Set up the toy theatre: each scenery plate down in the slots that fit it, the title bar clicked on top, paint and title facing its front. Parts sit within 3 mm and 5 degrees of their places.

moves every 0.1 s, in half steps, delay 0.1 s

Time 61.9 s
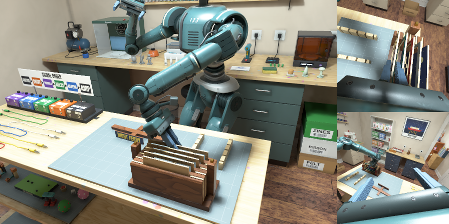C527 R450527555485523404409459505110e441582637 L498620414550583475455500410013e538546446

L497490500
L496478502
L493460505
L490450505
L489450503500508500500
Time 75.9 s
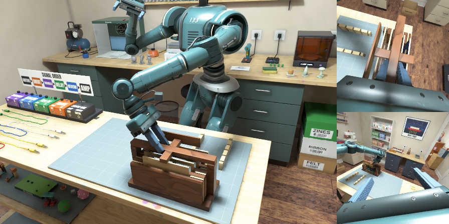C527 R450527555485523404409459505110e441582637 L487613407550583476456500410026e527551450

hold
hold
hold
hold
hold
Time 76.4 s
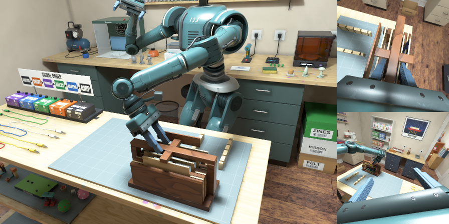C527 R450527555485523404409459505110e441582637 L487612407550583476457500410041e527551450

hold
L499492501
L496478502
L492460503
L488446505500500500529
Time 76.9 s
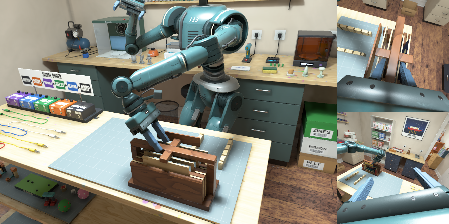C527 R450527555485523404409459505110e441582637 L487610407550583476456500410041e527549450

L483442509
L479442511
L475450513
L472456513
L470460513
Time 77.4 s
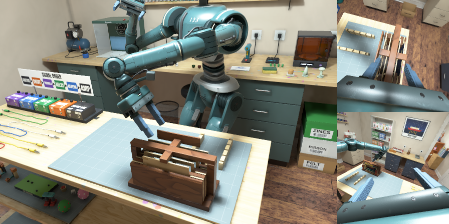C527 R450527555485523404409459505110e441582637 L482595410550583476456500410070e522543453

L472462513
L478470510
L485480508
L492488503
hold
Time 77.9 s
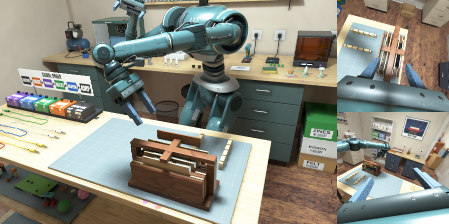C527 R450527555485523404409459505110e441582637 L476588413550583476456500410070e516541458

L500500500
hold
hold
hold
hold
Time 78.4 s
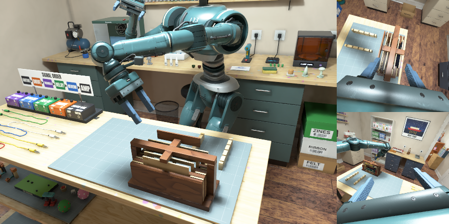C527 R450527555485523404409459505110e441582637 L476587413550583476456500410070e516541458

hold
hold
hold
hold
hold
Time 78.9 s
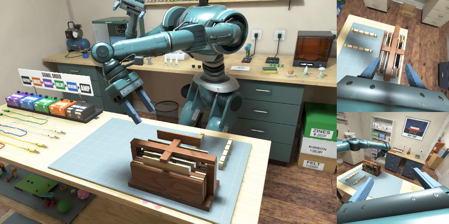C527 R450527555485523404409459505110e441582637 L476587413550583476456500410070e516541458

done
